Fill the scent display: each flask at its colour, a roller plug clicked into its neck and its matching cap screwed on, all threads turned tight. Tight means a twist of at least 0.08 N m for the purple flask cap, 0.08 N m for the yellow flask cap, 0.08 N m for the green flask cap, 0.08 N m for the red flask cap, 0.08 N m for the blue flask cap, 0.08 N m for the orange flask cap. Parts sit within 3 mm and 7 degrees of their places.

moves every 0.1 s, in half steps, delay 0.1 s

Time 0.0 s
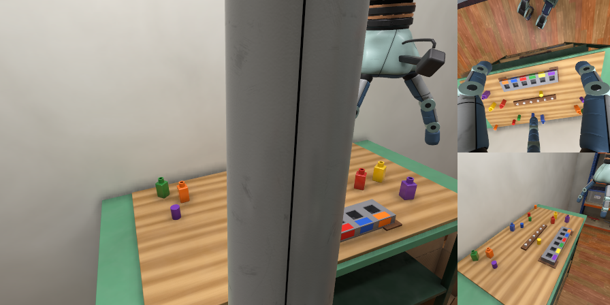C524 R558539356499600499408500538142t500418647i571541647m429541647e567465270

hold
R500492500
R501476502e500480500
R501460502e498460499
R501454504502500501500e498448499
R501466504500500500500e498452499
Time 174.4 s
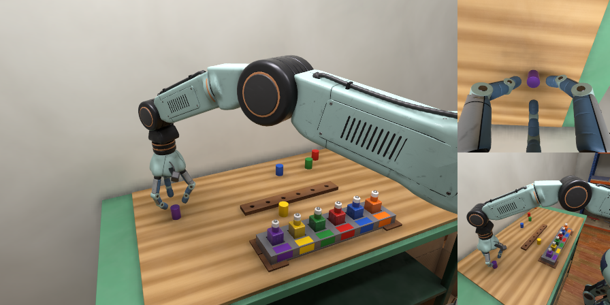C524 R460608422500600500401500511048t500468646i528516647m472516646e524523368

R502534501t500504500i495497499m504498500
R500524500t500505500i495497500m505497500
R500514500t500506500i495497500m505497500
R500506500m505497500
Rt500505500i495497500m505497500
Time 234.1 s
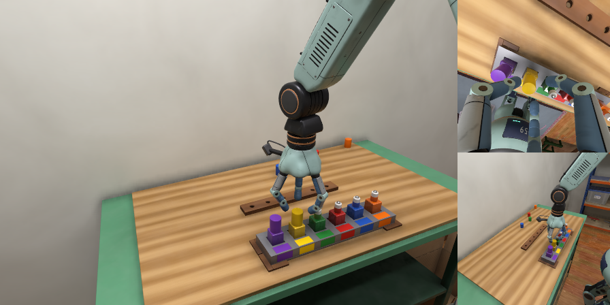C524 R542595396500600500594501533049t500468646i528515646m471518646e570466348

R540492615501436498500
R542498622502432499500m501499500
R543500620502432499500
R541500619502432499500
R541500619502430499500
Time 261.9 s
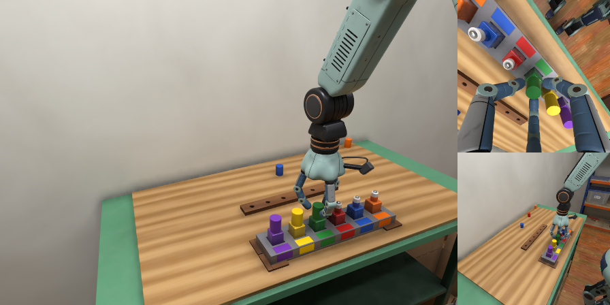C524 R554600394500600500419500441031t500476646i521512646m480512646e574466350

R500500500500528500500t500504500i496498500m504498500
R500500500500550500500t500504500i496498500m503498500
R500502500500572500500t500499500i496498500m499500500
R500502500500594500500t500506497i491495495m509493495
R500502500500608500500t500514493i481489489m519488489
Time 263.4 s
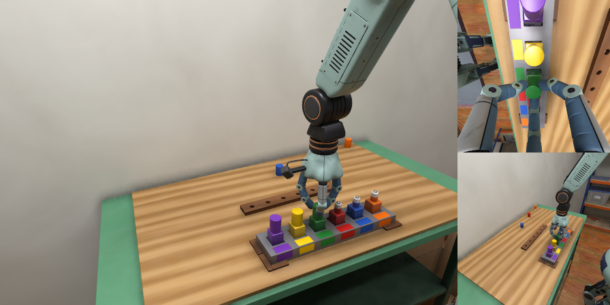C524 R554601395501600500540500591020t500481645i516508645m486510646e573466350

R500500500499606502500i475489485m522483484
R500500500502598501500t500517492i478492487m519484487
R500500500502592501500t500513494i481495491m513485491
R500500500500592500500t500515493i478494489m515483489
R500500500500594500500t500518491i475494486m516480486
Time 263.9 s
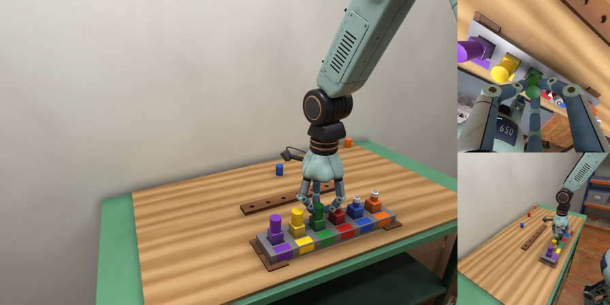C524 R554601395500600500598500521021t500481645i518505646m488513645e573467350

R501500498500590500500t500520490i473496485m517476484
R501500498500568500500i473500486m516473484
R500500500500492500500i476504489m514469484
Ri479508491m513467483
hold
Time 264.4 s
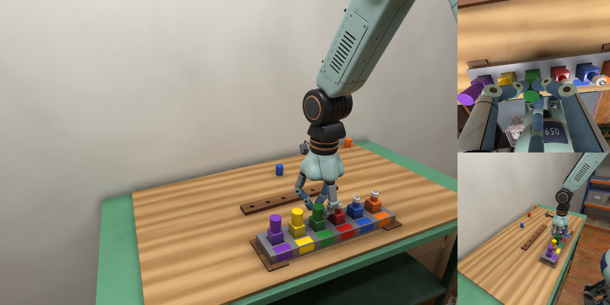C524 R554601395500600500598500481017t500482645i511499642m488516646e573467351

Ri481509492m516467482
hold
Rt500517491i487502494m519474483
R499500498t500508497i495500498m509489495
Rt500499500i501498500m499500500
R498498499t500497500i502500500m497501500
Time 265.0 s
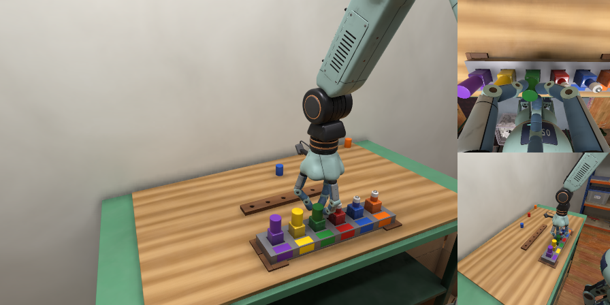C524 R554601395500600500598500482018t500480646i510506643m486515646e573466350

R500498500t500496500i503501500m495502500
R500494500t500488500i514509502m488503500
R500486500i517510502m487502500
R499474510500490500500t500493500i513508502m491500500
R496462526500476500500i507504501
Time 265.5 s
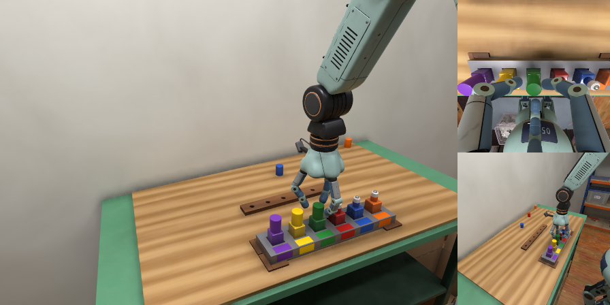C524 R554598395500600500599500485046t500468646i525514645m473518646e574465348

R493464563500452500500m499498500
R489478599500430500500i501501501
R486490621501420498500
R486496623501418498500
R486500621500416500500
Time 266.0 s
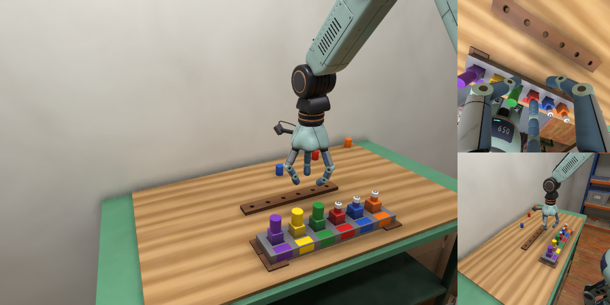C524 R551592421501600499589500545048t500468646i527516646m472516646e573472360

R486500621502416501500
R486500623502418501500
R486500623502418501500
R486504623502416501500
R486508623502416499500
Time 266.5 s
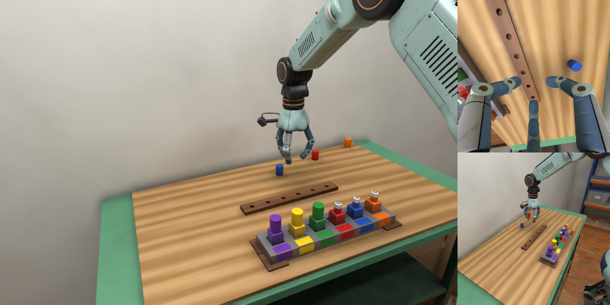C524 R547592454500600499531501595048t500468646i527516646m472516646e569492380

R485530612502418499500
R487556598502418501500
R492568567502430501500
R496564532502448501500
R497542511504470501500
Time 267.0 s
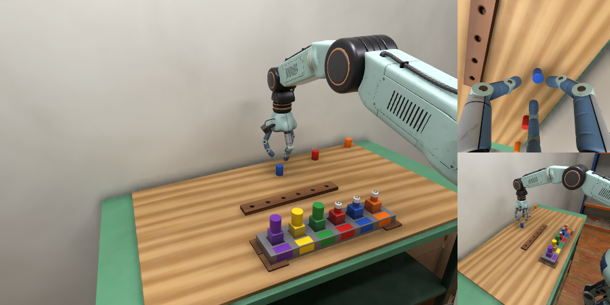C524 R545606476500600499465501594048t500468646i527516646m472516646e567522395

hold
R500502500502498501500
hold
Rt500503500i497498500m502499500
R498514501t500504500i496497500m503498500
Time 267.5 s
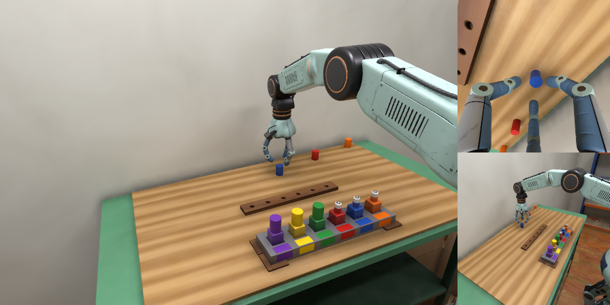C524 R544608476500600500461499592047t500469646i527516646m472516646e567523395

R494532505499498498500t500504500m503498500
R494536505t500504500i496498500m503498500
R498528501500500500500t500504500i496498500m503498500
R500516500t500504500i496498500m503498500
R502510501t500504500i496498500m503498500
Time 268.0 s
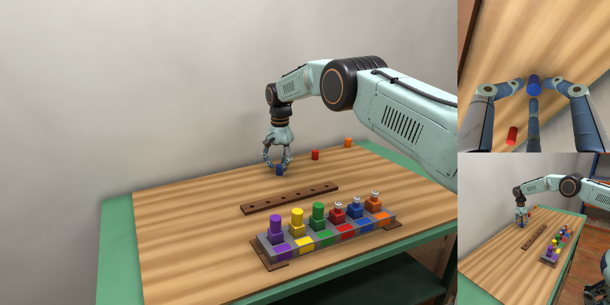C524 R544615477500600500460500592034t500475646i521512646m477513646e566529396

Rt500504500i496498500m503498500
Rt500504500i496498500m503498500
R500500500t500504500i496497500m503498500
Rt500504500i496497500m499501500
Rt500501500i498499499m501500500
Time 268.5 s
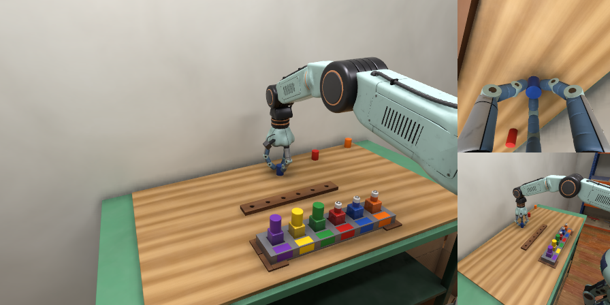C524 R544616477500600500460500592025t500481646i516510647m481511646e566529396

Rt500506497i491495495m508496496
Rt500509496i488493493m513493495
Rt500509495i488492493m513493494
Rt500511495i486491492m514492493
Rt500513493i483490490m516491491
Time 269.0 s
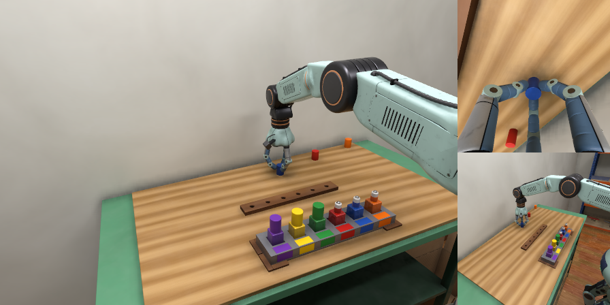C524 R544616477500600500460500592021t500482645i515509646m482510645e566529396

R500498500t500513494
R500480500500490500500m516491492
R501454498500478500500i484490490
R505422489500452500500
R510400480500428500500
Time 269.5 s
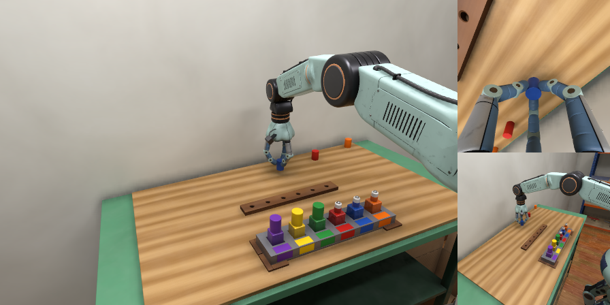C524 R544606476500600500443500582021t500482645i514509645m483510645e567522395

R521402458500416500500t500515493i482488489m518489490
R534418435499412498500t500517492i479487487m520488488
R545446415499412498500t500519490i477486485m523486486
R549476402498412499500
R552492397498412499500
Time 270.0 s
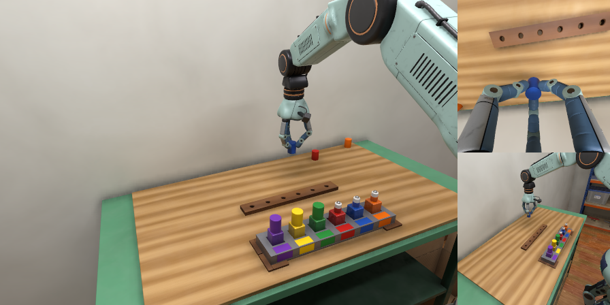C524 R553588457500600501401499515020t500482645i514508645m483510645e573491380

R553498395499412498500
R553502395499412498500
R553502395497412497500
R555500395497412497500
R555500395499412498500
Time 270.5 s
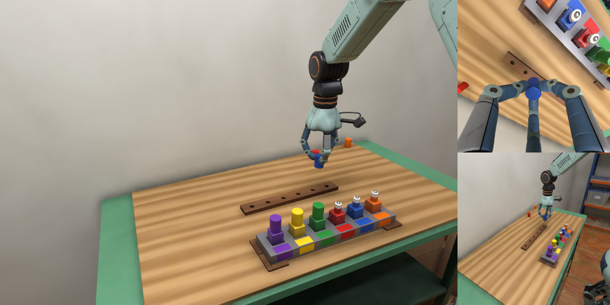C524 R568588429500600501422500438020t500482645i514508645m483510645e580472361

R553502395498412499500
R552504397498412499500
R541512419499428498500
R527522446499448498500
R514518473498470499500
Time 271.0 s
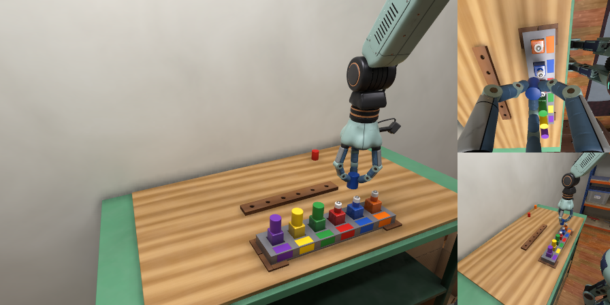C524 R580590405499600501480501402020t500482645i514508645m483510645e585463347

R504508493t500515492i483488489m517490490
Rt500513494i485489491m515491492
hold
Ri485490491
R502502501
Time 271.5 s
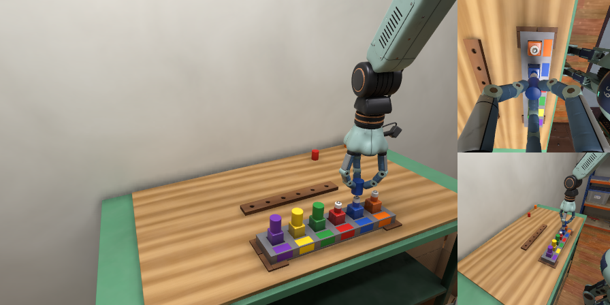C524 R580591404499600501484500401021t500482646i515508645m483510645e586463347

R504506501
R504510501
R502510501
R500510500
R500512500
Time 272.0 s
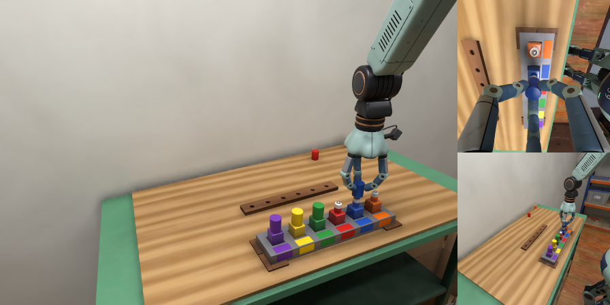C524 R581594404499600500484500401021t500482646i515508645m483510645e586464349

R499512502
R500512500
R500510500500504500500
R500510500500522500500
R501510498500542500500
